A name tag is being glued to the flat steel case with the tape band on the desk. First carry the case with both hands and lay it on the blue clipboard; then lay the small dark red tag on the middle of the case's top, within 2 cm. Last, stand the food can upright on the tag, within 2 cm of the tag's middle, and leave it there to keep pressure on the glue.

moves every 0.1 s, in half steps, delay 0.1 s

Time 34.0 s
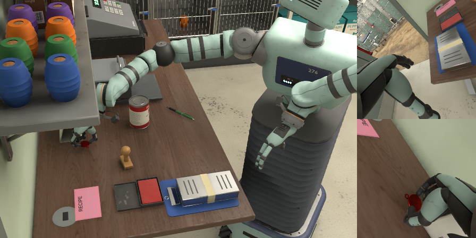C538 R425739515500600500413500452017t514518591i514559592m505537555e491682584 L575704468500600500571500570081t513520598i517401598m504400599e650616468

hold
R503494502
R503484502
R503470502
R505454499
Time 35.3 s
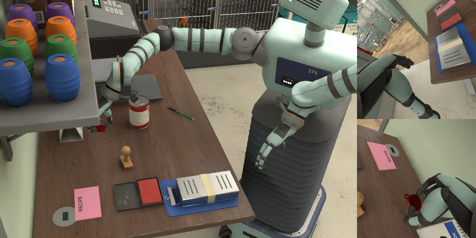C538 R444715506499600500425499434018t514518591i514558592m505538553e490670591 L575704468500600500571500570081t513520598i517401598m504400599e651616468

R598496459500468500500
R598498459498468499500
R599498460499468497500
R598498459501468498500
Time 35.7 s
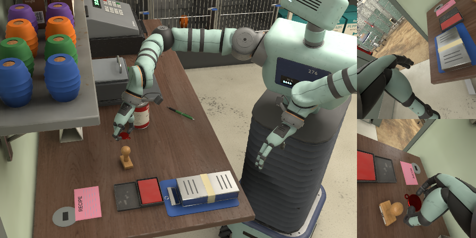C538 R465714497499600500442499418018t514518591i514558592m505538553e490670591 L575704468500600500571500570081t513520598i517401598m504400599e651616468

R598498459501470498500
R597498461498470499500
R597496461498468499500
R597496461501468498500
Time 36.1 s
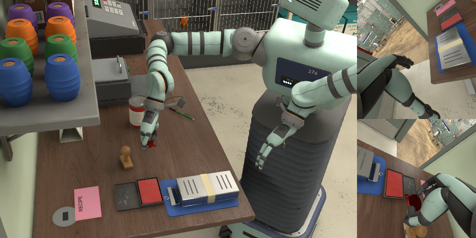C538 R486715488499600500463499407018t514518591i514558592m505538553e490673585 L575704468500600500571500570081t513520598i517401598m504400599e651616468

R597496461501470498500
R595496460498470499500
R595498460498468499500
R594500462500470500500
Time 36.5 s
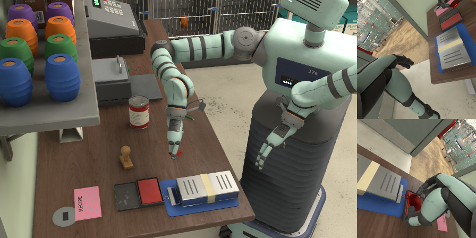C538 R507715479499600500486500401018t514518591i514558592m505538553e491677575 L575704468500600500571500570081t513520598i517401598m504400599e651616468

R590504464500472500500
R581516468500474500500
R569528473498478499500
R548540481498484499500
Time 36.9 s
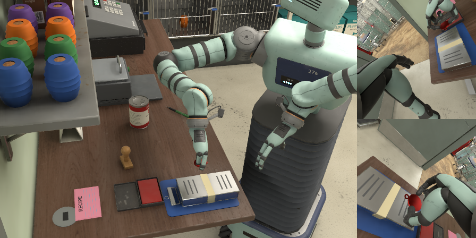C538 R525718471499600500507500400018t514518591i514558592m505538553e494681563 L575704468500600500571500570081t513520598i517401598m504400599e650616468

R531548490500490500500
R516548496
R505544499
R502538501
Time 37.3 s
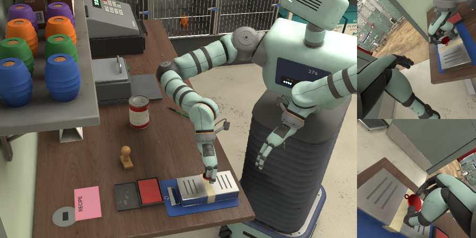C538 R531729468499600500513500401018t514518591i514558592m505538553e497689559 L575704468500600500571500570081t513520598i517401598m504400599e651616468

R502528501
R502520501
R502512501
R501504503
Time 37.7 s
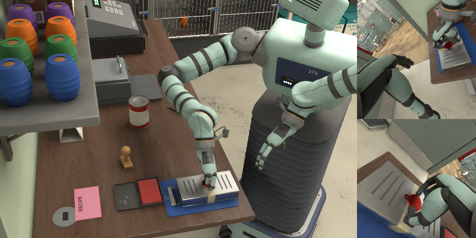C538 R531735468499600500513500401018t514518591i514558592m505538553e499693559 L575704468500600500571500570081t513520598i517401598m504400599e651616468

hold
hold
R502498501
hold
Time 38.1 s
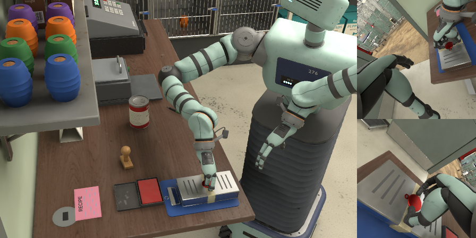C538 R531736469499600500513500401018t514518591i514558592m505538553e499693560 L575704468500600500571500570081t513520598i517401598m504400599e651616468

R502498501
R500500500500498500500
hold
R502500501500500500500
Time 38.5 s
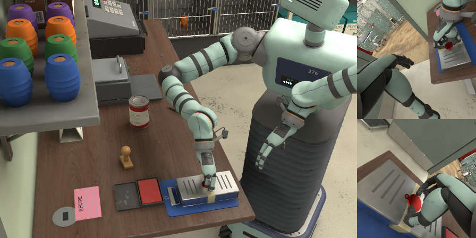C538 R531736468499600500514500401018t514518591i514558592m505538553e499693560 L575704468500600500571500570081t513520598i517401598m504400599e651616468

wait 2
Rt501506498i501494498
Rt500501500i500499500
Rt500499500i500501500
Rt500498500i500502500
Rt500497500i500503500
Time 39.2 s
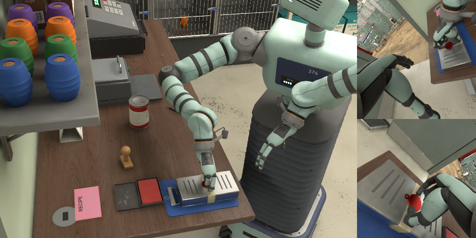C538 R531736468499600500514500401018t514517591i514559592m505538553e499694560 L575704468500600500571500570081t513520598i517401598m504400599e650616468

Rt499496500i499503500
Rt498493500i499508500m500499503
Rt498493500i499508500m500500505
Ri499508500m500500505
Rt500497499m500500505
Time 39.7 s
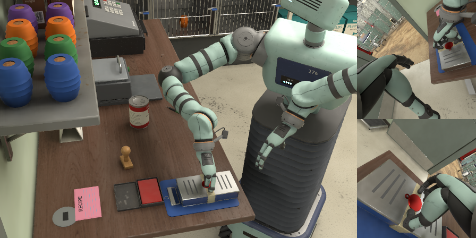C538 R531736468499600500514500401027t512512591i514565591m505537555e499694560 L575704468500600500571500570081t513520598i517401598m504400599e651616468

R502488501i499501500m500500504
R501468503t501501500i500498500m500499504
R498448508500504500500t501506500i501493499m500500502 L502496501
R489436519500510500500t500501500i500499500m500500502
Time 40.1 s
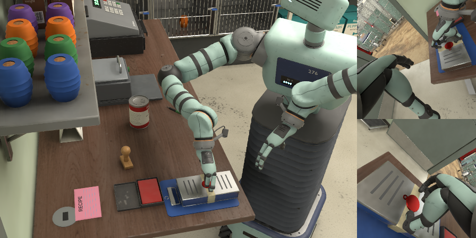C538 R531733468500600500514500401031t512510591i513569591m505537561e498692559 L575704468500600500571500570081t513520598i517401598m504400599e651616468

R476436537500516500500t501505499i501496499m500500501
R461452559500526500500t501500500i500501501
R452466571500534500500
R447476576500538500500t500498500
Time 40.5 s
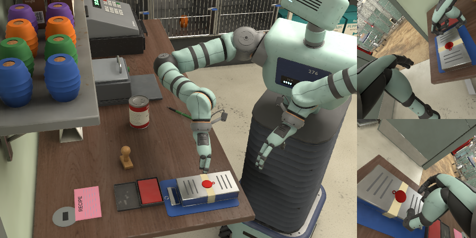C538 R525721476499600499501499400024t513514590i514565591m505537563e494683567 L575704468500600500571500570081t513520598i517401598m504400599e651616468

R447482576500538500500i500501500
R449484577503536499500
R449484577503536499500
R447484576502538501500
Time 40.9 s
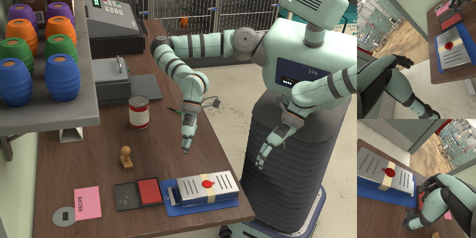C538 R513717493500600499473499404027t513512590i513566592m505537563e490675584 L575704468500600500571500570081t513520598i517401598m504400599e651616468

R447482576500538500500
R447482576500536500500
R449482577502536501500
R450482575502538501500
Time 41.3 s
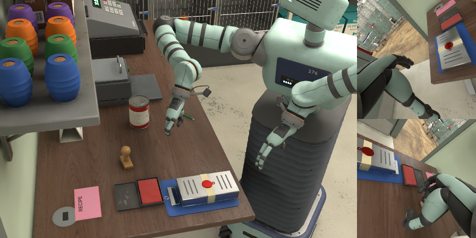C538 R501714510500600499447499415027t513512590i513566592m505537563e492662602 L575704468500600500571500570081t513520598i517401598m504400599e651616468

R448482574502538501500
R448482574502536501500
R450482575501536498500
R449484577501536498500
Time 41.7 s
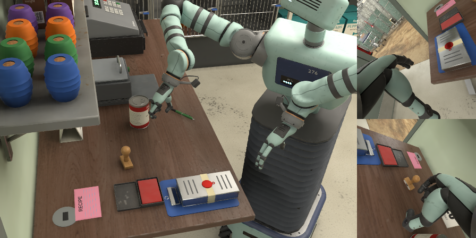C538 R490711526499600500425499434027t513512590i513566592m505537563e500645614 L575704468500600500571500570081t513520598i517401598m504400599e651616468

R450484575502536501500
R450486575502536501500e534464522
R453488570502534501500
R457492563502532501500
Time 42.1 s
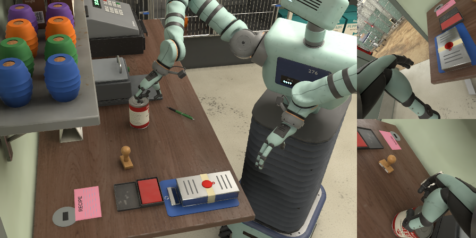C538 R478708543500600500410500457027t513512590i513566592m505537563e511632621 L575704468500600500571500570081t513520598i517401598m504400599e651616468

R466502550502524501500
R480512535502516501500
R489514519500510500500
hold
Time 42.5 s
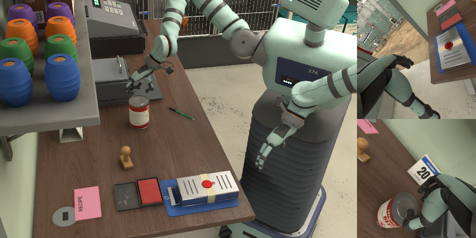C538 R470709554500600501403500474027t513512590i513566592m505537563e514628622 L575704468500600500571500570081t513520598i517401598m504400599e650616468

hold
R503496502501500503500
hold
hold
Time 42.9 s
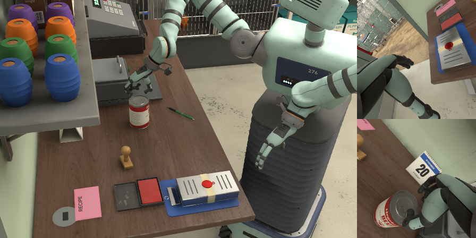C538 R469710555500600500403500476027t513512590i513566592m505537563e514629622 L575704468500600500571500570081t513520598i517401598m504400599e651616468

Rt500500501i500501501
Rt501497506i500505507m500501507
Rt502491511i501513512m499510527
Rt501483512i502516511m498534540
Rt499481508i504516506m499546535
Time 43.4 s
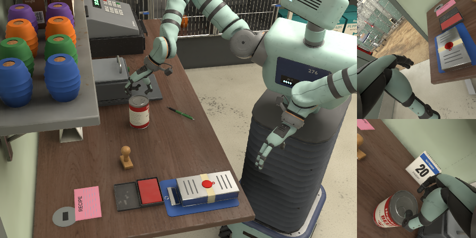C538 R469710555499600500403500476033t514509596i513572599m505537571e514629622 L575704468500600500571500570081t513520598i517401598m504400599e651616468

Rt499486503m499543518
Rt499494500m500526504
Rt499497499i501501499m500513499
Ri501501500
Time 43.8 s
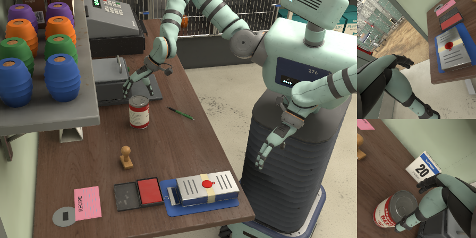C538 R469710555499600500403500476081t514491604i517588604m503584606e514629622 L575704468500600500571500570081t513520598i517401598m504400599e651616468

R502500501
R502512501m500501500
R503526502
R503536502
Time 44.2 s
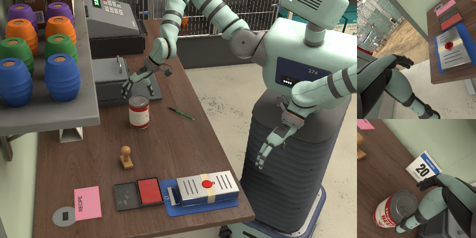C538 R469712555499600500403499476081t513489603i518590604m503590605e513629622 L575704468500600500571500570081t513520598i517401598m504400599e651616468

R503536502
R503526499
R503516499
R503506502
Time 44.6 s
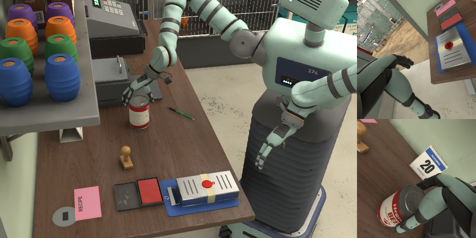C538 R469720555499600500403500476081t513489603i518589604m503590605e510633620 L575704468500600500571500570081t513520598i517401598m504400599e651616468

R503498502500500500500
hold
R502496501
hold
Rt500504501i500499500m500499500
Rt500510501i500495501m500495500
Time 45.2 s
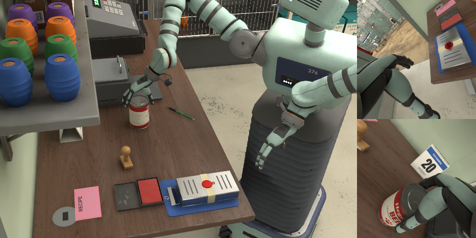C538 R470721555500600501403500476081t513489603i518589604m503590605e509634620 L575704468500600500571500570081t513520598i517401598m504400599e651616468

Ri500495501
Rt500504501i500501500m500495500
Rt500500501m500495500
Rm500495500
